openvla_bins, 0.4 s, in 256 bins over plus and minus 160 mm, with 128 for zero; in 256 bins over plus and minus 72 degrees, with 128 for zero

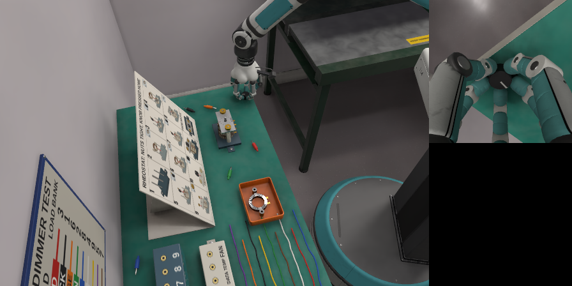R 117 -188 1240, 7 62 78, -98 18 -5, 25, tips 0 -21 147, 19 -6 148, 12 17 147, -12 16 147, -20 -7 147. Camera 884, -7 -62 -78

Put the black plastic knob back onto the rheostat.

128 128 128 128 128 128 10 128 147 114 103 136 106 112 106 107 144 106 107 153 136 107
